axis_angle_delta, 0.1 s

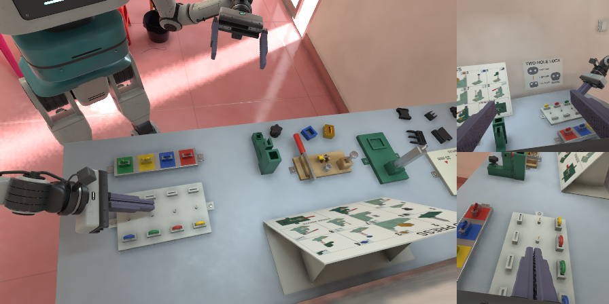R 559 -76 844, 32 69 -65, 90 -43 0, 1. L 398 317 1025, 76 -64 -7, -64 -76 7, 128. Base. Camera 799 -139 1538, -31 41 -86, 61 77 15

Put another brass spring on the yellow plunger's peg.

right position: -3.1 1.6 1.3; rotation: -0.19 0.84 0.50 0.1; gripper: 0.3
left position: 0.0 0.0 0.0
base: 0.0 0.0 0.0
